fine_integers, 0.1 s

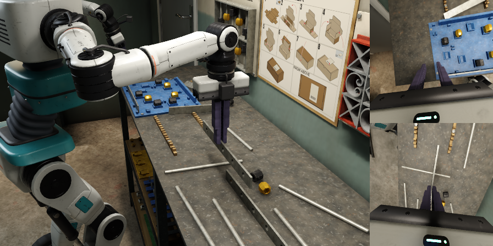R 241 -592 112, 0 -1 -100, 91 -42 0, 5. L 493 181 84, 34 -15 -93, -42 -91 0, 36. Base. Camera -365 -1151 552, 59 68 -43, 75 -67 -2
24145,-59223,11173,26421,16840,-120,471,49312,18055,8355,29387,-6524,5670,3557,0,0,0

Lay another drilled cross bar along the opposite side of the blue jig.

27155,-54402,11446,26414,16876,-51,38,49313,18084,8332,29382,-6520,5668,3557,1,4,4
